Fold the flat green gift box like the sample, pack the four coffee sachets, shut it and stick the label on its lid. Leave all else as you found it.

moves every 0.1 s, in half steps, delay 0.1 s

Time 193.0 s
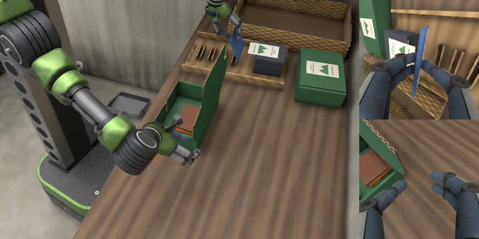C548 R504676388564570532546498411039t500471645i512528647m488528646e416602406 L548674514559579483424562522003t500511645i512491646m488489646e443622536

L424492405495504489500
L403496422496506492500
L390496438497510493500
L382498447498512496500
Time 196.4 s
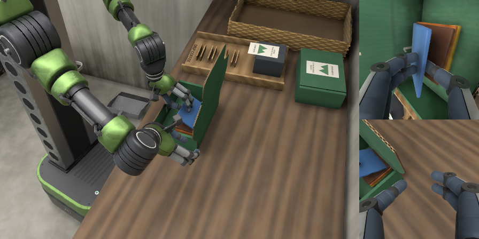C548 R504676388564570532546498411039t500471645i512528647m488528646e416602406 L504694444569567473438574525003t500511645i512491646m488491646e435622528

Lm500503499
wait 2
L502500501501500503500t500496498i500502499m500502499
L502500501503500507500t500501500i500501500m500501500
L503498499504500512500t500501500i500498500m500498500
L502498501504500515500i500499500m500499500
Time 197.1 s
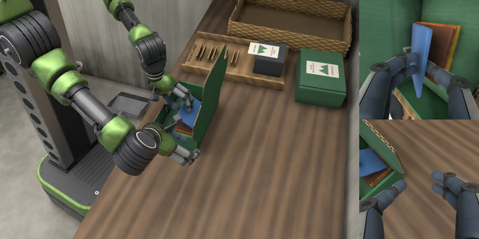C548 R504676388564570532546498411039t500471645i512528647m488528646e416602406 L504695444568568473437573525004t500512645i512491646m488491645e435622527

L502494501506500516500t500501499i500498500m500498500
L499488502506500516500t500502499i500497500m500497500
L493472503t500509500i500488500m500489501
L486458507503500507500t500506500i500492500m500493501
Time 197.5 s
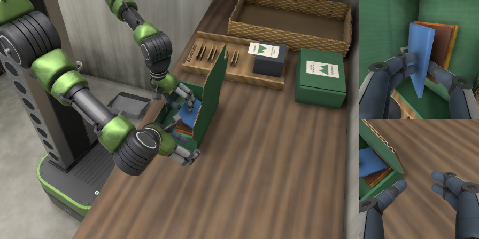C548 R504676388564570532546498411039t500471645i512528647m488528646e416602406 L504694444561575475430566528010t500515645i512488646m488488646e438622525

L474440521503500507500t500510500i500488500m500489500
L471430536502498508500t500504500i500496500m500496500
L502444554489492519500t500505500i500494500m500494500
L544470571477484528500t500503500m500495500
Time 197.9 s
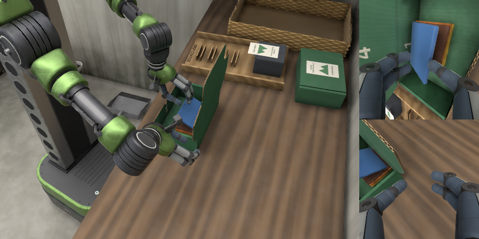C548 R504676388564570532546498411039t500471645i512528647m488528646e416602406 L501686446558578476427563528029t500524645i512477646m488478646e436622528

L577488579462478535500
L589496582458474537500t500502500i500498500m500497500
L586494587454474536500
L579494594454472536500t500502500i500498500
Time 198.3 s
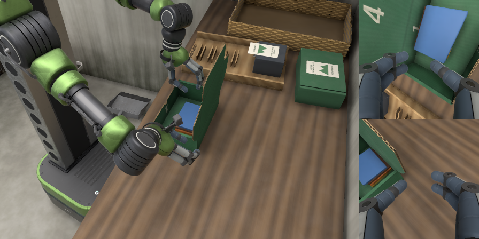C548 R504676388564570532546498411039t500471645i512528647m488528646e416602406 L510682458546583468415551510036t500527645i512474646m488474646e435623533

L564492601453472534500
L558492604453472534500m500499500
L562488590452474532500
L573482571453474531500
